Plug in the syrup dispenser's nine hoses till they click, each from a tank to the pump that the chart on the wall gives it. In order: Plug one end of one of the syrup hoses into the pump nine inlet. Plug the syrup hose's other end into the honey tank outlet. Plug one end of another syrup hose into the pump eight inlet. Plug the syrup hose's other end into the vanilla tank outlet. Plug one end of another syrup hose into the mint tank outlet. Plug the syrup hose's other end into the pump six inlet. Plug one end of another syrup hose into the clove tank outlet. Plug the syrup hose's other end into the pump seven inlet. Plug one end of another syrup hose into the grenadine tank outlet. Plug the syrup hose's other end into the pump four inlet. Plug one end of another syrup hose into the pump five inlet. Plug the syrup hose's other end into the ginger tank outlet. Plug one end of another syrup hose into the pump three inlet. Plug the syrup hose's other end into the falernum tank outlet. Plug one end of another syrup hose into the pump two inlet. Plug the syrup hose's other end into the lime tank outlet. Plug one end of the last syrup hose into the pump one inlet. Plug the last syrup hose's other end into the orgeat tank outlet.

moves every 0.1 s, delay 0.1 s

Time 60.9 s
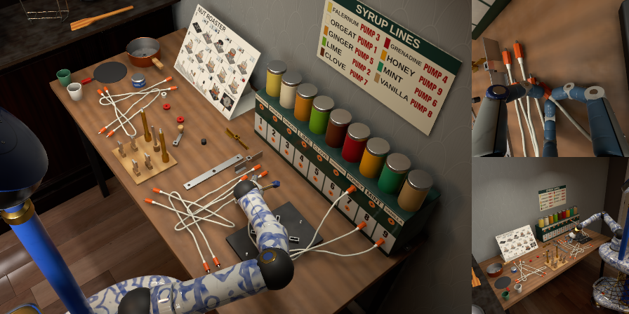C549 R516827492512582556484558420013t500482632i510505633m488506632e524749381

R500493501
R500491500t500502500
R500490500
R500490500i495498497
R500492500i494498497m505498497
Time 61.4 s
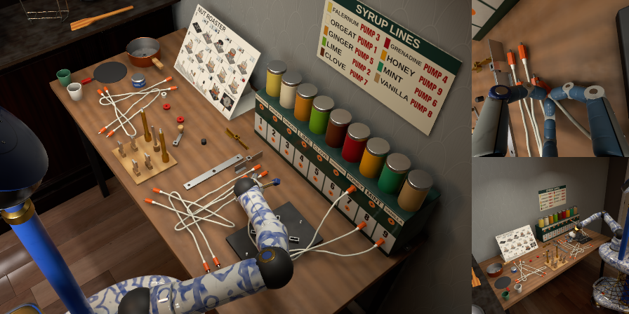C549 R516823492512582556484557420009t500485631i510504632m490505632e523747381

R500496500t500501500
hold
Rt500502500m506498497
hold
R502495497500501500500t500505498i490495493m511495493
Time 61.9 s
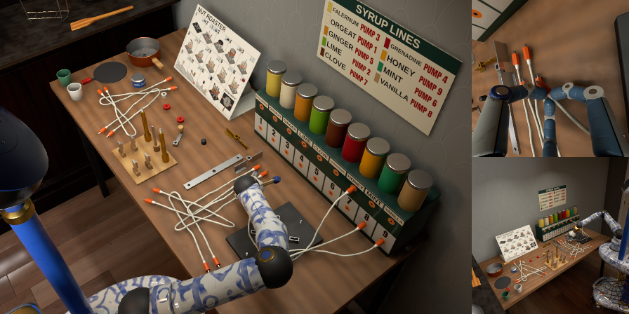C549 R516821492512582556484557420008t500486631i509504633m490505633e523746380

R505486492t500507496i487494490m513493490
R507476486500502500500i486493490m514493490
R510467482500503500500t500507497i485493489m515493489e496483477
R511464480500504500500i484494489m515494489e495483475
R512463479500504501500t500505498i483494487m516494488e494483475
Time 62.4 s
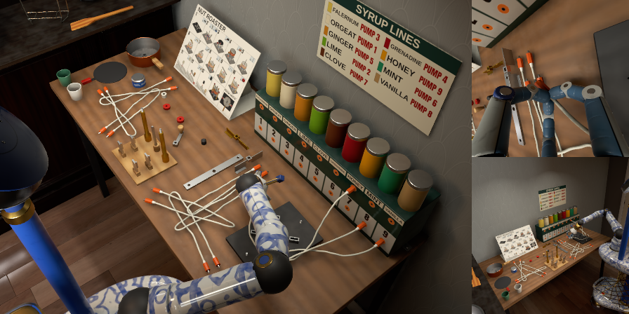C549 R519811487514582556481558421003t500491628i509501633m490502633e522740373

R513463479500503501500i482493486m517493486e493484475
R514465478500503500500t500506497m518493486e492486475
R516467476500505500500t500507497i481493485m519493485e491488475
R519470474499507500500t500507496i480492483m520492484e490488476
R521473473499509500500t500508496i479492483m520492483e490489477
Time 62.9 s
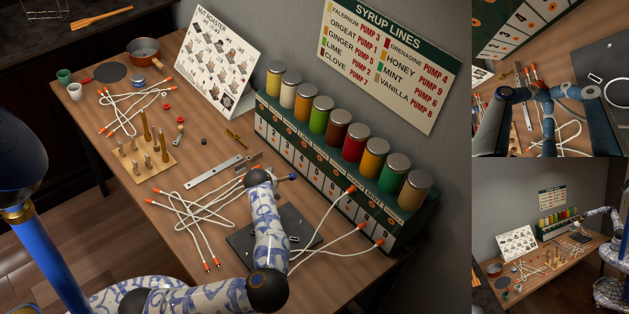C549 R527792474518582555475558422002t500492629i509501634m491502633e517731359

R523476472500510500500t500508495i478491481m521491482
R525477471500510500500t500509495m522491481
R525478471500510500500t500509494i477490479m522490480
R524478471499510500500
R524478471499509500500
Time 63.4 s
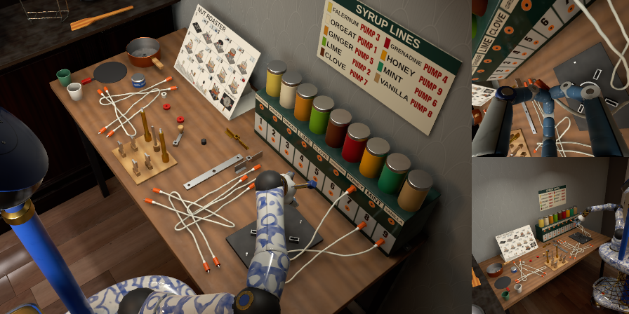C549 R540778458528582551461558428001t500492629i509501634m491502634e511726346

R524480473500509500500
R523483476500508500500
R526491480499508500500e499502493
R532503486499507500500
R538512490500507500500t500509494
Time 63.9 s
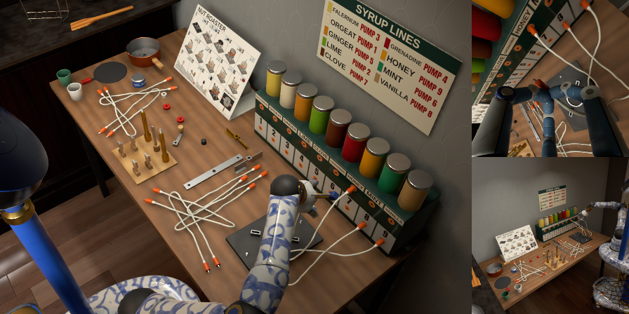C549 R554769444535582545450557435001t500492629i509501634m491502634e507724338

R542516491500507500500
R544517490500506499500
R543517491500506499500m522491480
R544517490500506499500
R544516489500506499500
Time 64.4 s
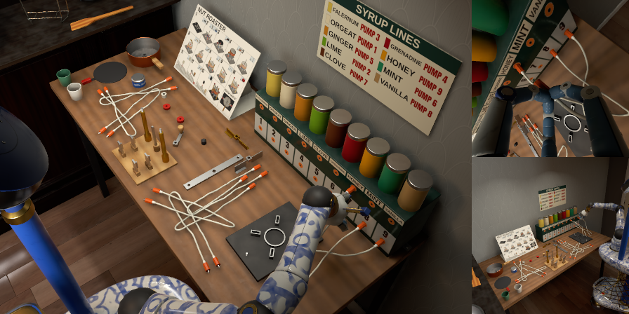C549 R577777438540582541442557442001t500492629i509501634m491502634e514731341

R543515489500506499500
R542515489500507498500
R536514491500507498500
R527511495500505499500
R518506499500504499500
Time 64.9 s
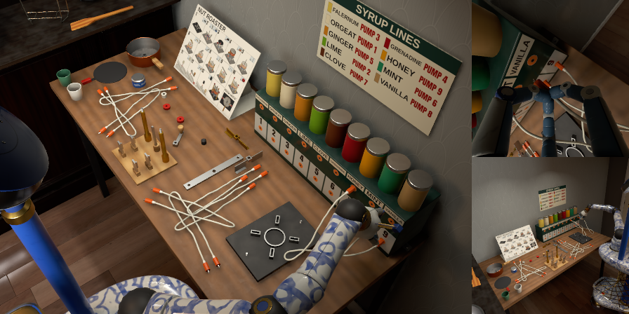C549 R600786433545582536436557449001t500492629i509501634m491502634e520740348

R508502500
hold
R500500500500500499500
R500500500
R502500502
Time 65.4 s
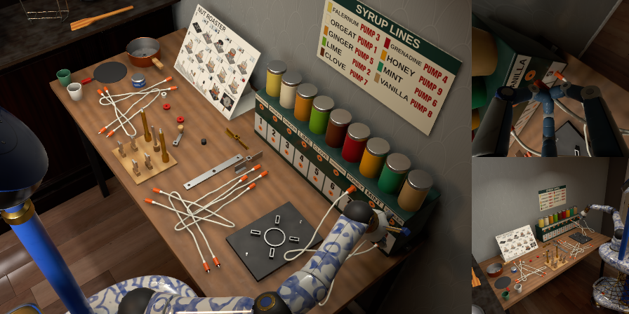C549 R605787432547582535435558451001t500492629i509501634m491502634e521741350

R505499504499501501500
R507500506498502502500
R507500506
R506500505500500500500
R507500506t500509494
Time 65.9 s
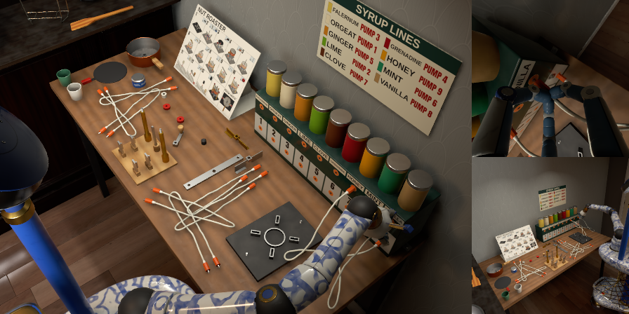C549 R607787434545583532433556452001t500493629i509502634m491502634e522742355

R509500508
R510501509
R509502508t500508494m523488479
hold
R503502504i476487479
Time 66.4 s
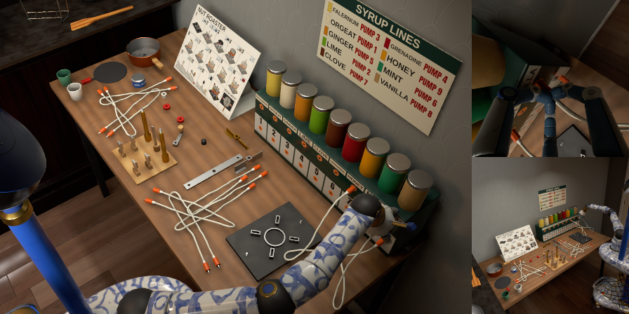C549 R609787435545583532433556452001t500495628i509504634m491505634e523744359

R498501500
R496501498
R497500498
hold
Rt500510493
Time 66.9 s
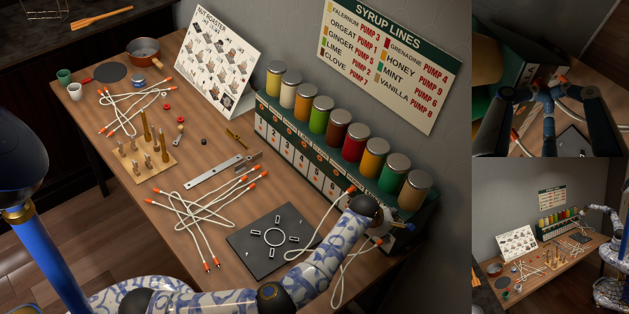C549 R609787435546583533433556452001t500493629i509502635m491502635e523743357

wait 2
Rt500508494i478491480m521491481
Rt500501498i489497489m510497489
Rt500493502i502504496m498504496
Rt500490503i507507498m493507498
Ri508508499m493508499
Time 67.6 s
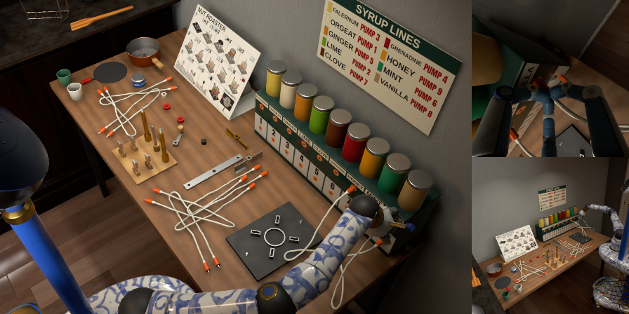C549 R608787435546583533433556451004t500490629i510503632m490503632e523743357

Rt500494502i506506501m494505501
Ri502502501m498502501
hold
R499500500
R499500499
R499500499
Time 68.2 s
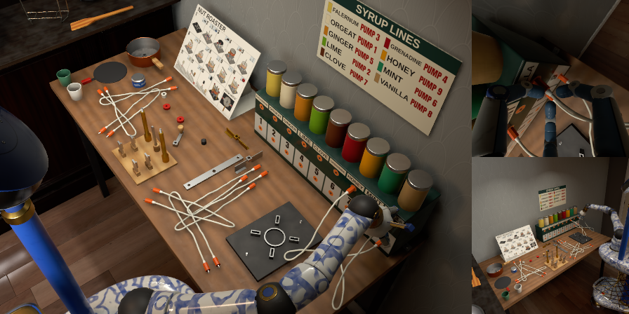C549 R608787435546583533433556451021t500481632i516509633m484509633e523743356

R498500498
R497496497t500501500
R495488496
R491485497e497494494
R487486499
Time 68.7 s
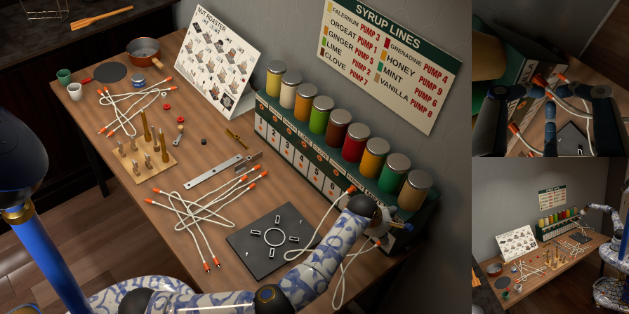C549 R606784433546583533433556452020t500482632i516509633m484509633e522741354

R481491504
R472498512
R464503519
R458507523500499501500
R456510526500498501500
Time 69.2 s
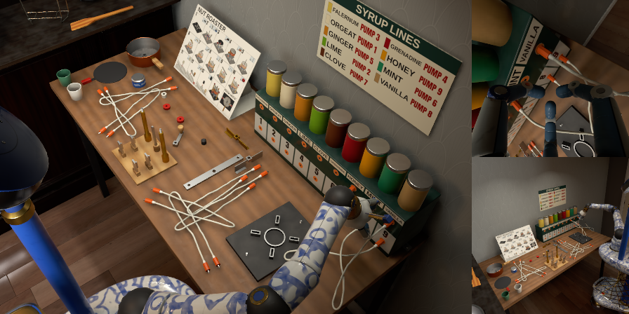C549 R591782439546582533433557451020t500482632i516509633m484509633e518735351

R457512527500497501500e496492504
R458513527e498494507
R458513528500498500500e498493512
R459514528500498500500
R459514529500498501500
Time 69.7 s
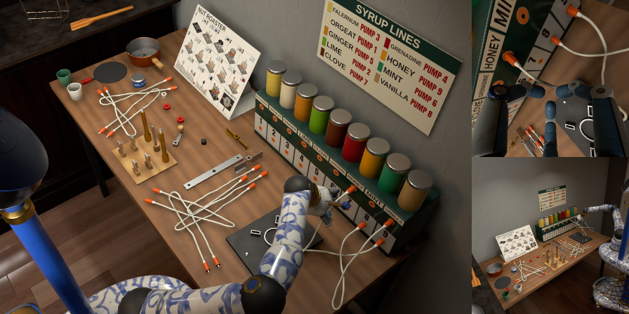C549 R567789454545582535435557449020t500482632i516509633m484509633e516729354

R459515529500498501500
R459516529500498500500e500498523
R460516529500498500500e501501525
R460517529e500501528
R461517529500498500500e499502531
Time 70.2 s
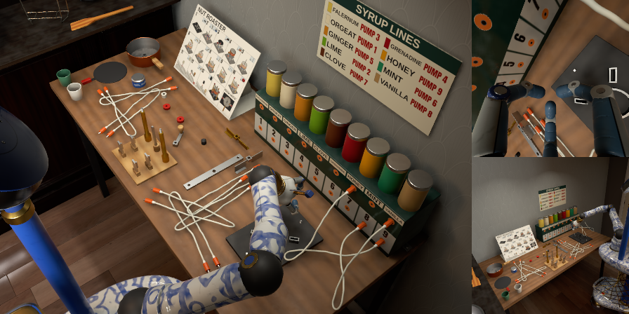C549 R545798470544582536437557447020t500482632i516509633m484509633e515727367

R460518529e499505532
R461517529501498500500
R461518529501498500500
R461518529500498500500
R464518528500497500500e496513535
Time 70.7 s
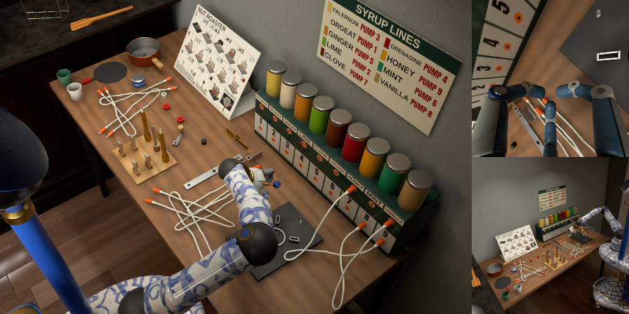C549 R523808487543582538439557446020t500482632i516509633m484509633e513729386

R470517523
R478515516
R487510509500499500500
R495504504
hold
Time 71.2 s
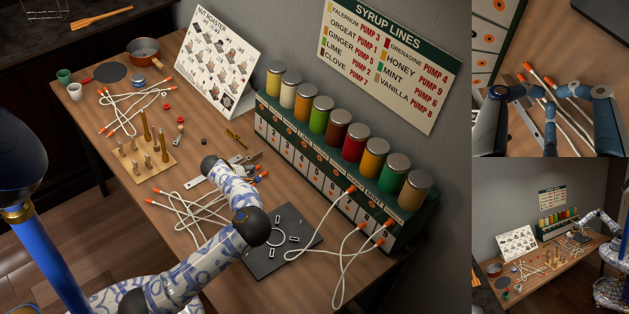C549 R510816496542582539440557444020t500482632i516509633m484509633e511735401

hold
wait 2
R503507503
R506515506
R507518506500501500500
R505517504
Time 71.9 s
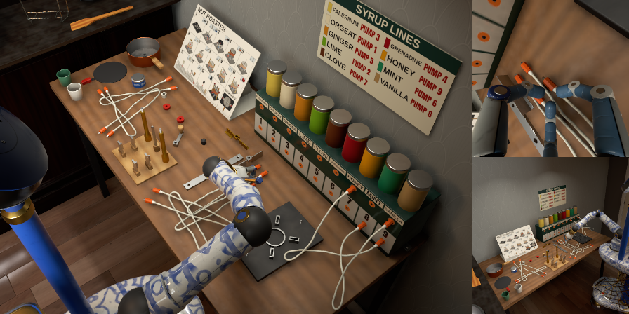C549 R512820498542582539440557444020t500482632i516509633m484509633e511737402

R503515503
R501513502
R501508500
Rm499500501
hold
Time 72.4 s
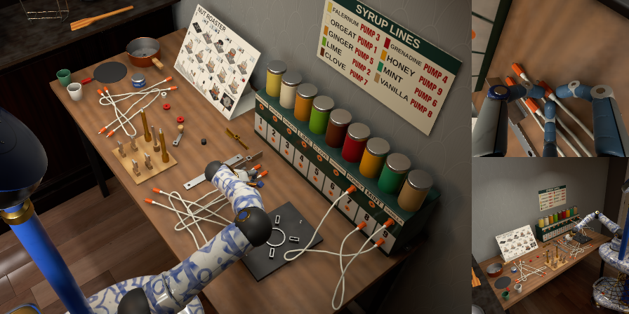C549 R513826499541582539440557444019t500482632i516509633m485508631e512742405

Rt500503500i497498499m501500501
R502502500500501499500t500505500i495497500m503499501
hold
Rt500499500i496498500m504499501
Ri495497500m504499501
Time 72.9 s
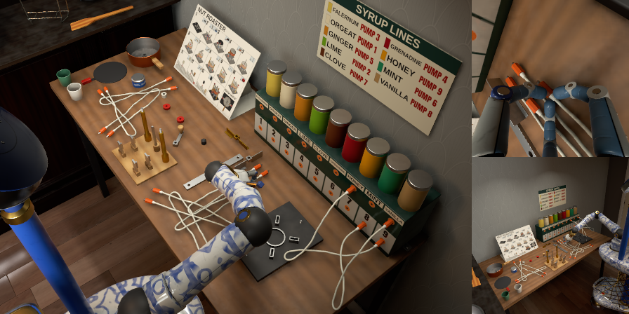C549 R513826499542582539440557445012t500485633i512507633m487506632e512741405

Rm504499500
Ri495497499m505499500
Rt500503499i497499497m503500498
Rt500505498i495498495m505498496
R502502500
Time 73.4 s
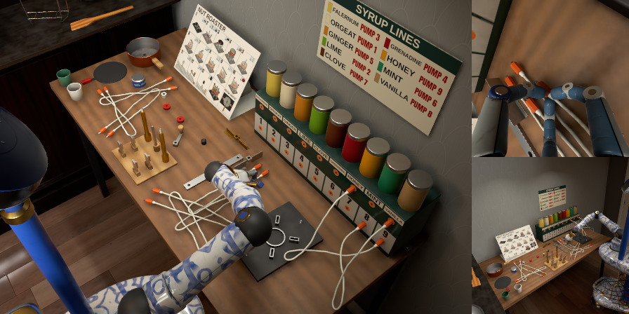C549 R513826499542582539440557445009t500484632i509504633m489505633e512742405

Rm506498497
R501499500
R501495500
R501492500e501499497
R501490500
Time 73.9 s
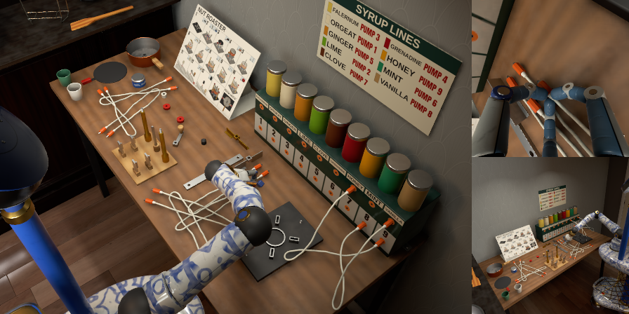C549 R513825499542582539440557445007t500487631i509505633m489505633e512741405

R501490500
R500490500i494497496
hold
hold
R500500500
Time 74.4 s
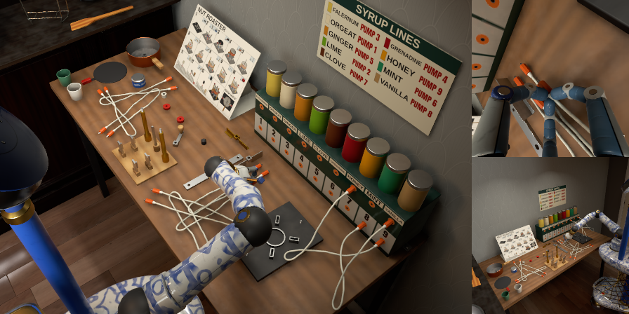C549 R513821499542582539440558445007t500487631i509504633m489505633e512739404

hold
hold
R502491493500504500500
R505482485500509500500t500505498i489495493m510496493
R507474478500513500500t500509495i484491487m516492487
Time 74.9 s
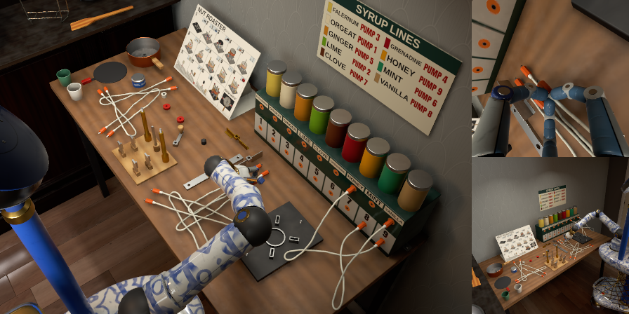C549 R514818497544582537437558447007t500488631i509504633m489505633e511738403

R509469475500515500500t500511493i481490483m519491484
R509467473500516500500t500509495i481491483m519491484
R510467472499517500500t500508496i480491483m520492484e493479484
R511470471499515500500i480491482m520492483e495482482
R512472469499512500500t500508495i479490481m520491482e495482477
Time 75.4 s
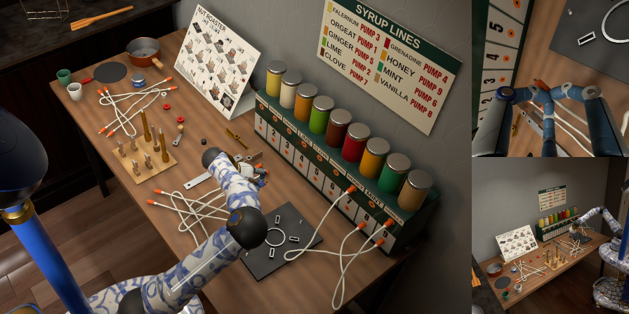C549 R520800481553582522424558469001t500493628i508503633m490503633e508724392

R514474466499509500500t500509495m521491482e495482471
R515477465499505500500e496483466
R516479464499504501500
R517479463500504501500i478490481
R516479464500503500500
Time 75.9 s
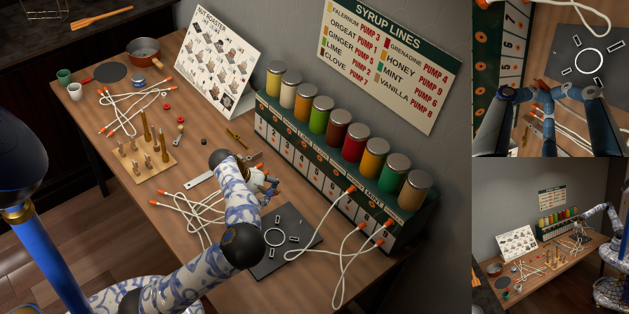C549 R527789463555582517421557477001t500493629i509503634m490503634e506716377

R516479464499503500500e492490464
R517480465499504500500t500509494e494494466
R519481465i478489480e493496466
R522482466e494500464
R526484468500497500500
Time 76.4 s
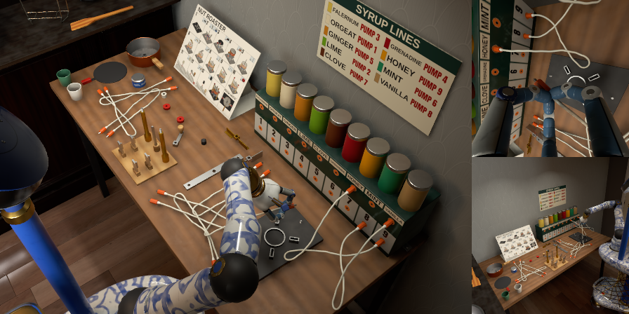C549 R537778444556582514421558481001t500493629i508503634m490503634e501711357

R532487472500493500500t500508495i479490482m520491483
R535489474500491500500t500509495i479490481m521491482
R536491476499490500500t500509494i478489480m522491481
R537491476500490500500t500510494m522490480e507520473
R536491476500491500500i477489479e507521476
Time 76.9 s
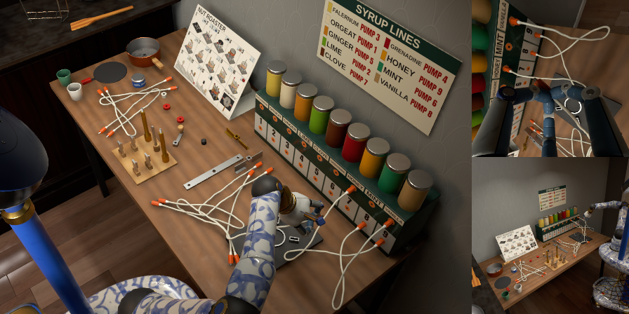C549 R555771429553582522424557469001t500493629i508503634m490503634e501717338

R535493479500492499500e507519483
R530499492500493499500
R525507506500493499500
R525515520500493499500
R527520528500495499500t500510493
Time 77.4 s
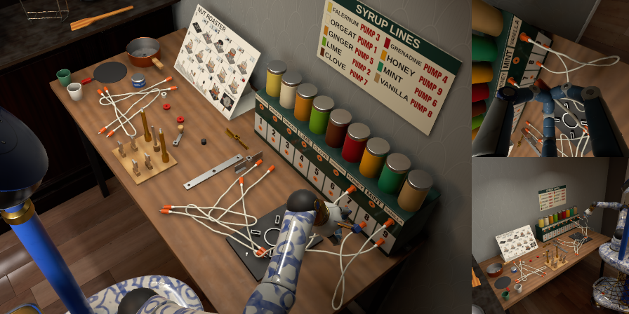C549 R572771425549582530430557458001t500494629i508503634m490503634e507727332

R529523532500496499500
R528522532501496499500
R527521531501496499500e520522530
R526520529500496499500e518523530
R522516524
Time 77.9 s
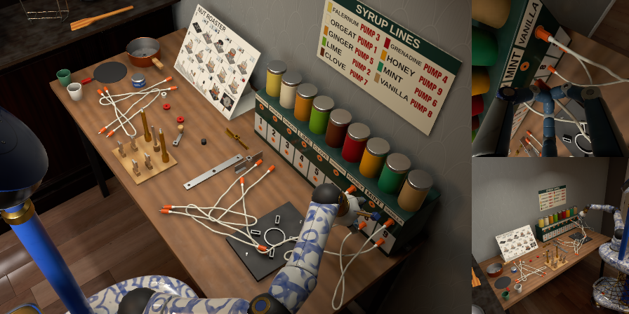C549 R589784444546582534434557451001t500494629i508503634m490503634e521740351

R516510517
R508504509
R503501503t500509494i479490481m521491482
R500500501501500499500t500506497i482492486m517493486
hold
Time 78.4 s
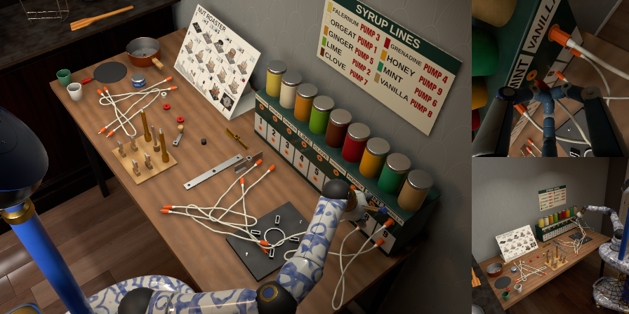C549 R594787448546582534434558451001t500494629i508503634m490503634e523743357

Ri482491485
R500499500
hold
R500499500
R500498500
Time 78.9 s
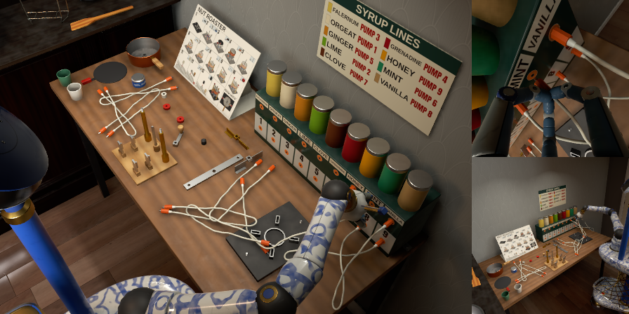C549 R594787448547581535435558452001t500493630i508503635m490503635e523743357

hold
hold
hold
R503500500499496502500
R506499500498493503500
R507500502498495502500
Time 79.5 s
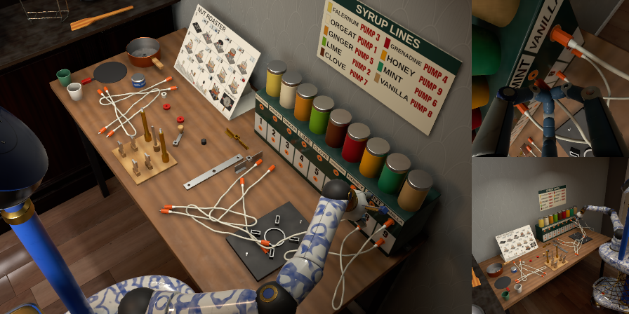C549 R594787448545582535435557450001t500493630i508503635m490503635e523744357

R507500504
R507500505
R508500506t500508495i480490483m519491484
R510501507t500509494i478488480m521490481
R510501508t500509493i477487478m523488479
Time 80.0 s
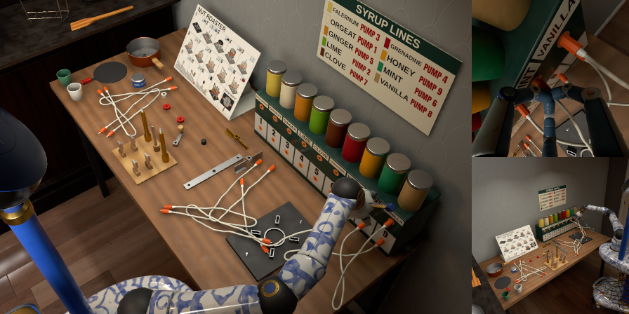C549 R597787449542584536436555446001t500495630i508505635m490504635e524746362

R508502506t500509493i477486478
R505501503
R501501500
R496500497
R496500497
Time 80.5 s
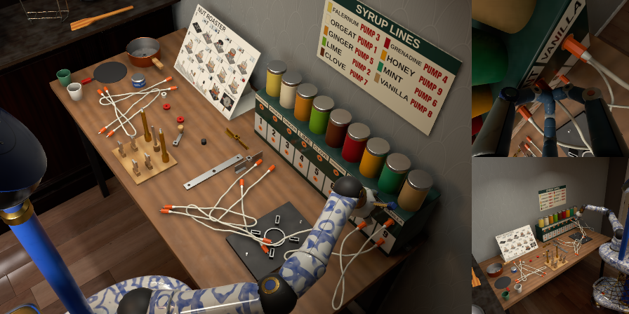C549 R598787450542583536437555446000t500496629i508506635m490505635e524746363

R497499498t500508494i478488480m522490481
Rt500510493i477488479m523490479
Rt500511492i476488478m523490478
Ri477488478
Rt500506495i483492484m517493484
R498499498t500496500i497499493m505501493
Rt500489502i506505497m495506497
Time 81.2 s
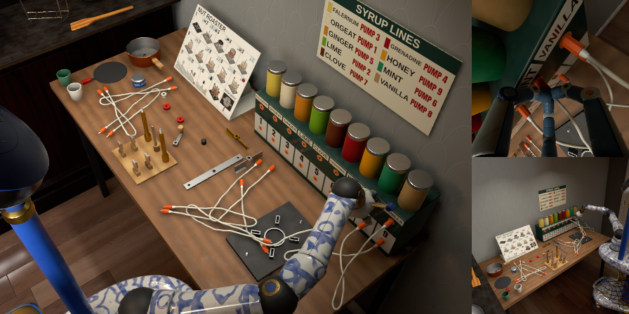C549 R597787450542583536437555446001t500493630i508503635m490502635e524745362

Rt500489503i508507498m494507498
Ri508506500m493507500
Ri504503501m496503501
Rm499501500
hold
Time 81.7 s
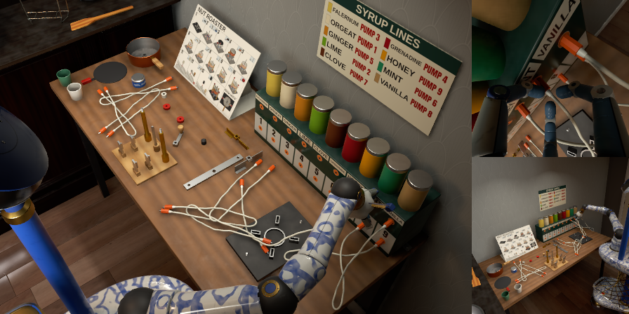C549 R597787449542583536437555446021t500482633i516510633m484509633e524745361

R499500499
Ri500499500
R498500499
R498499498
R496492497
R493486496
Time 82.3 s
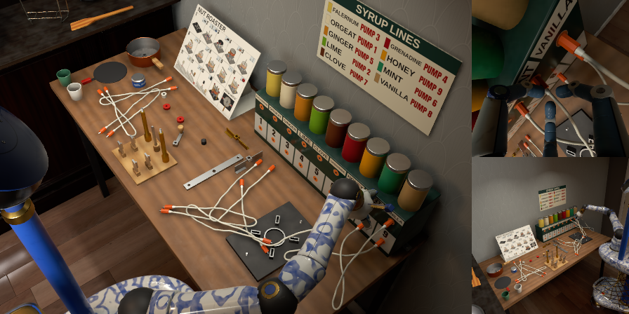C549 R596786449542583536437555446021t500482633i516509633m484509632e524745360

R489486497499499501500
R484489500497498502500
R474497506494497504500
R465506511492496505500
R459512515492495505500e499496509
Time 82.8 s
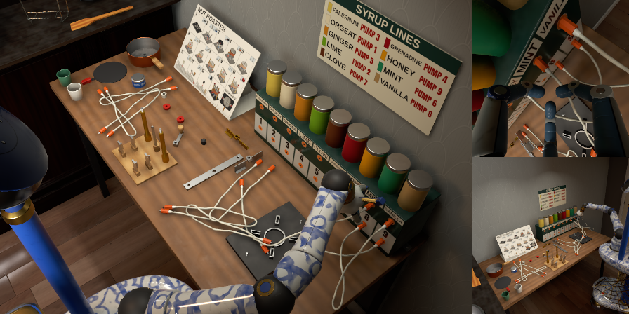C549 R586782449538587532437549440021t500482633i516509633m484509632e522740359

R455515517493495505500e500498510
R453517518493495505500e500498514
R454518518493495505500
R454519519493495506500
R455519519494495506500
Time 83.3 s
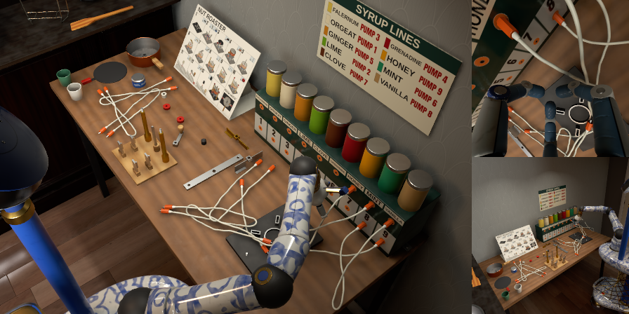C549 R560791458528593523439535429021t500482633i516509633m484509632e521738365

R456520519494496505500
R456521519494496505500
R455521519494495506500e501509524
R456521518494495506500
R456521519495495506500
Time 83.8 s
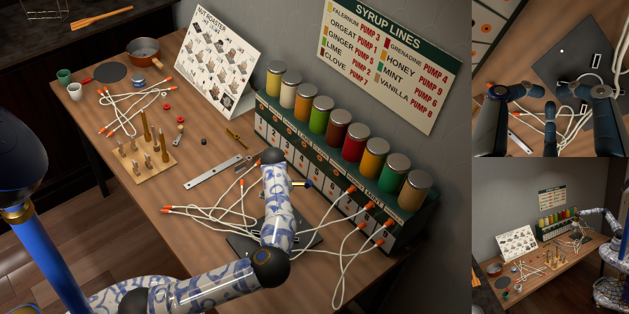C549 R533804470516598512444519420021t500482633i516509633m484509632e521740380

R456520520494494506500
R458520519493493507500
R461520518494494508500
R470517513495495507500
R480513509496496505500
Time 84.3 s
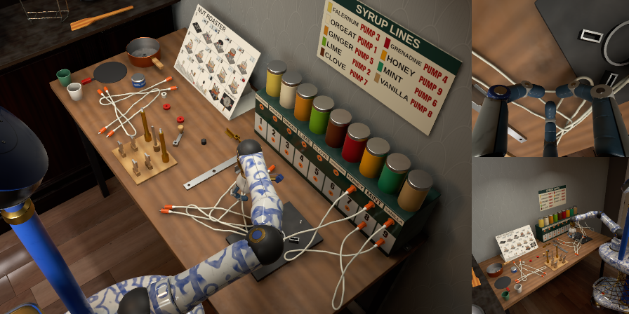C549 R512815478504600503451504413021t500482633i516509633m484509632e518744394

R490507504
R497502501500499501500
hold
R500500500500500500500
R500501500e501504500
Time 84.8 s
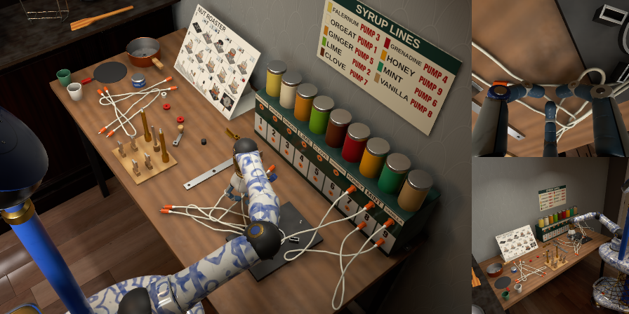C549 R508817480500600500454500411021t500482633i516509633m484509632e517747399

R500507499
R499515500
R499518500
R499518500
R500516500
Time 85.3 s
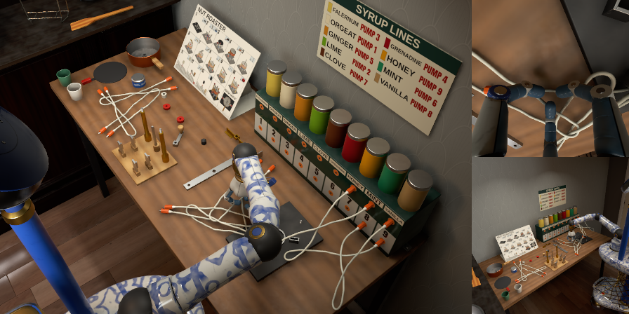C549 R508824480500600500454500411021t500482633i516509633m484509632e518750400

R500513500
R500507500
hold
hold
Rt500503500i497499500m502499501
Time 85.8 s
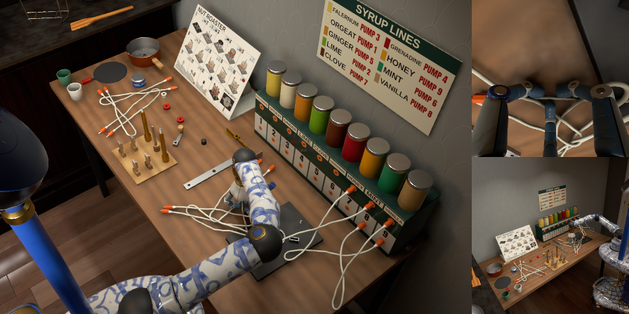C549 R508828480500600500453500411020t500482633i516509633m484509632e519753400

Rt500505500i495498500m504498501
Rt500505500
Rt500505500i495497500m505497500
Rt500505500i496497500m505497500
Rt500505500i496497500m505496499
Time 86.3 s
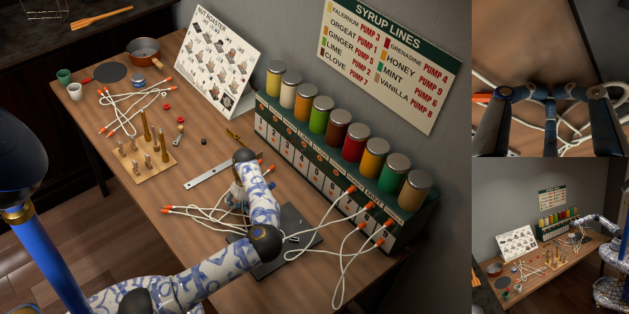C549 R508828480500600500454500411010t500488633i510506633m488508634e519753400

Rt500505500i495497500m505496499
Rt500505500i495497500m506496499
Rt500502499i495497499m501498498
Rt500501499i494497499
Rt500503498i497499498m503497497
